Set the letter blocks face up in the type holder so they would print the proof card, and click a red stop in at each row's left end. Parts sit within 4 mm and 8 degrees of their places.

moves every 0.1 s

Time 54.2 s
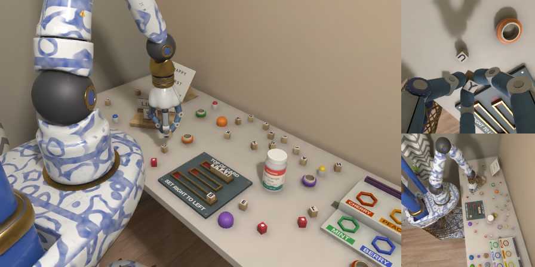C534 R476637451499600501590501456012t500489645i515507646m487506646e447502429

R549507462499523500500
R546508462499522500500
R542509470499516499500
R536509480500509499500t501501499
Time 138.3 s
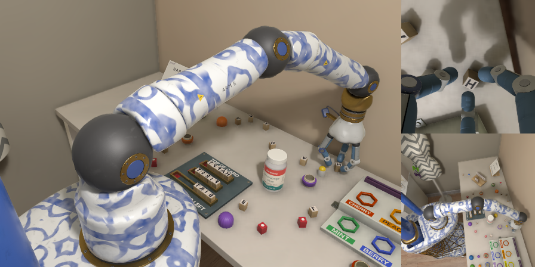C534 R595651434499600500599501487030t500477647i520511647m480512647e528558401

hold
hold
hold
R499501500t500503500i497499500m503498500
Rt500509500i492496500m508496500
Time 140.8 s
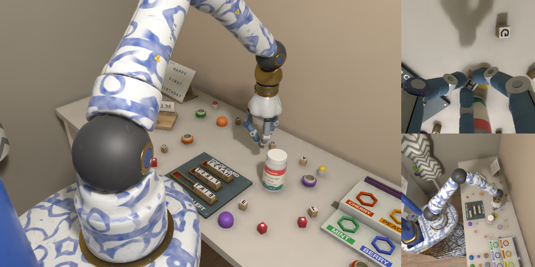C534 R538639445500600501589500454012t500488645i514506646m486506646e488526410

R442498481500511500500
R444499475499512500500
R447501469499512501500
R450502464500512501500
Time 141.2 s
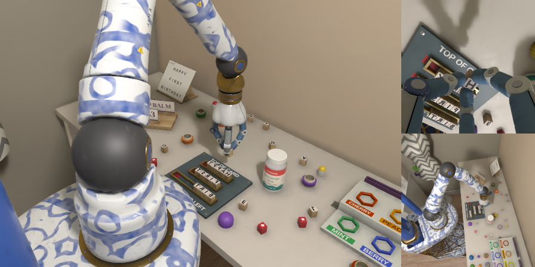C534 R514639433500600501579500439012t500488645i514506646m486506646e473515404

R453503460500512501500
R455505460499511501500
R462506464499507500500
R470507470499504500500
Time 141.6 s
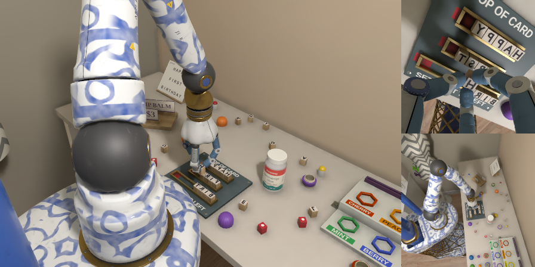C534 R496641417501600501570500429012t500488645i514506646m486506646e466507395

R481506480
R489504489500501501500
hold
hold
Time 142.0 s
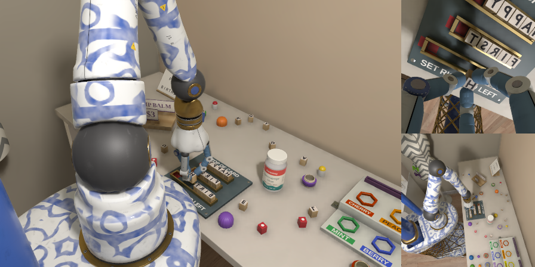C534 R492643412500600501569500428012t500488645i514506646m486506646e466506393

R500500500
hold
hold
R499503501499502500500
R498507502499503500500
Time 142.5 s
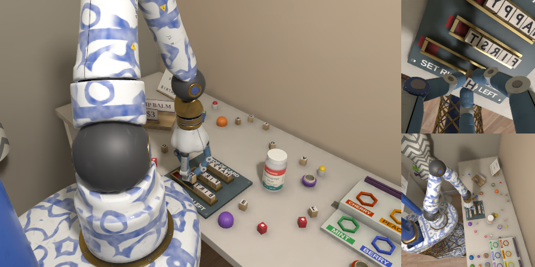C534 R491643412500600500569500427012t500488645i514506646m486506646e466506394

R499510501500502500500
R501510499
R502509499
R501508500
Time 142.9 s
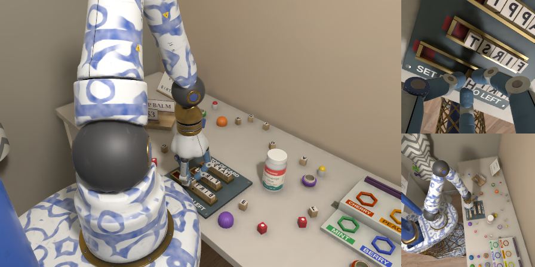C534 R492647412500600500567500426012t500488645i514506646m486506646e469509397

R500506500
R500504499
hold
hold
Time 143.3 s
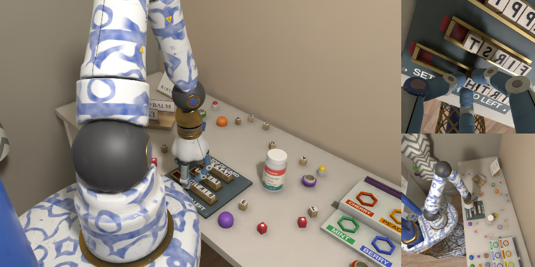C534 R492649412500600500567500426012t500488645i514505646m486506646e471510398

R500500500
Rt500499501i496501499m504500499
Rt500498501m503501499
Rt500497501i498502500m501502500
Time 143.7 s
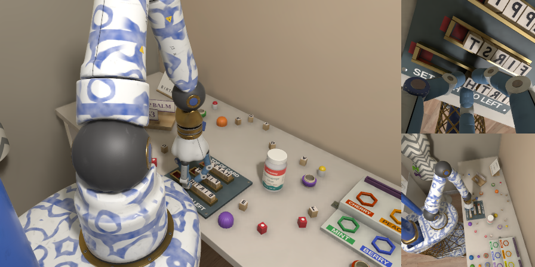C534 R492649412500600500567500426013t500487645i515506646m486506646e471510398

Rt500494501i501504500m498503500
Rt500493501i503505501m496504501
Rt500494501i504504501m496504501
Ri503503500
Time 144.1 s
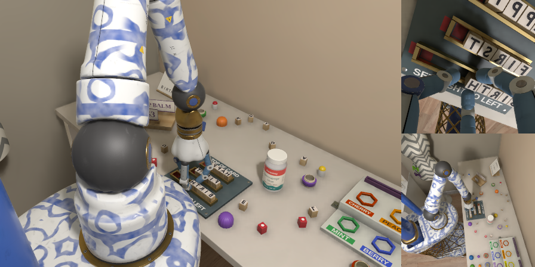C534 R492649412500600500567500426025t500480647i518510647m482510647e471510398

Ri502501500
Rm499500500
R500498500
R500490500
R498482502
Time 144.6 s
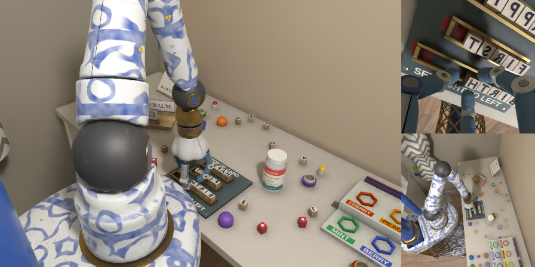C534 R492649412500600500567500426027t500479647i519511647m481511647e470509397

R485479514500497500500
R470480527500492500500
R459485536500484500500
R455490539500478500500
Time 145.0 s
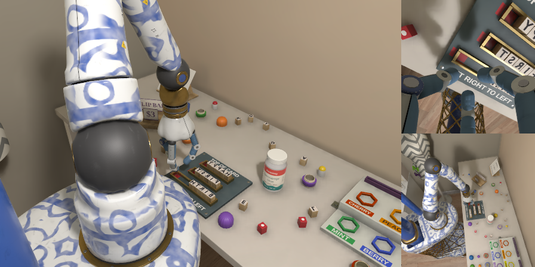C534 R480639422500600500576500435027t500479647i519511647m481511647e455506392

R454494541500474500500
R454496541500473500500
R454498540500473500500
R454499540500473501500
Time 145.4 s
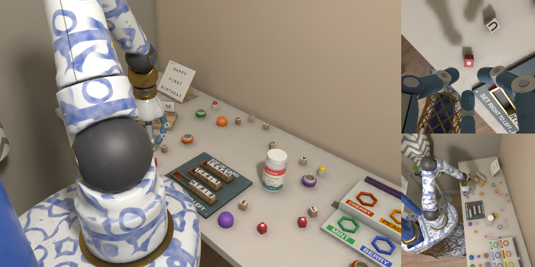C534 R461637440501600499595499470027t500479647i519511647m481511647e444511394

R454500540501473501500e481517510
R454500540501473501500
R454501540501473501500
R454502540500473501500
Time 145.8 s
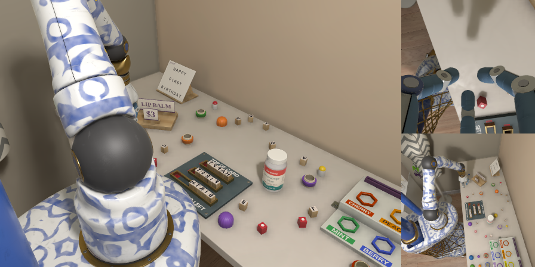C534 R441637457500600500599500510027t500479647i519511647m481511647e436519399

R455503540500473501500
R455504540501473501500
R455506541501474501500
R456507539501475501500
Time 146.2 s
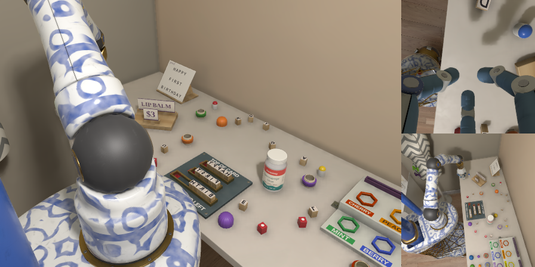C534 R421639475501600499587500549027t500479647i519511647m481511647e431533408

R461508534501482501500
R469509528501489501500
R480508519501495501500
R490506511
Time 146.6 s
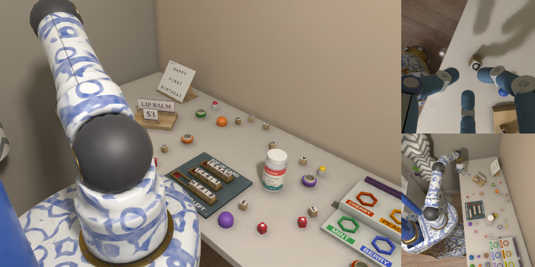C534 R407642487501600500576500565027t500479647i519511647m481511647e428550415

R496502504501500501500
hold
hold
R501500500
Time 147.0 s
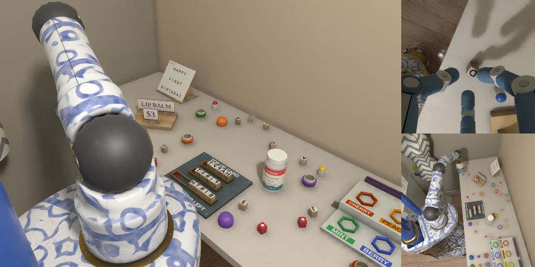C534 R406643488500600500576500565027t500479647i519511647m481511647e428551415

hold
hold
R501505502500499500500t500498500i502501500m499501500
R502511503500497500500
R502516503i501501500
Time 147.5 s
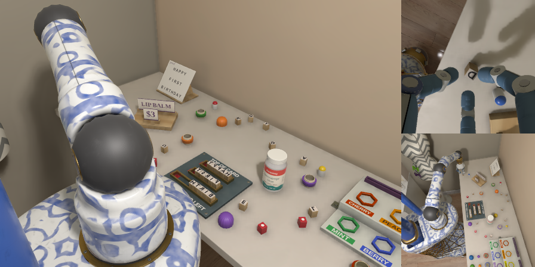C534 R406645488500600500575500566029t500477647i520511647m481511647e429553416

R501517501
R500513500
R500508500
hold
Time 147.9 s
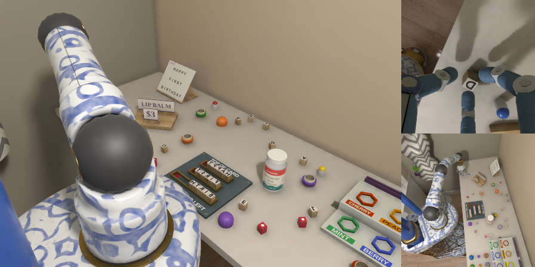C534 R406651489500600500574500567030t500477647i520512647m480511647e429557417

R500501500
hold
hold
R500500499500501500500t500504500i498498500m503498500
R500500499500503500500t500509500i493496500m508495500
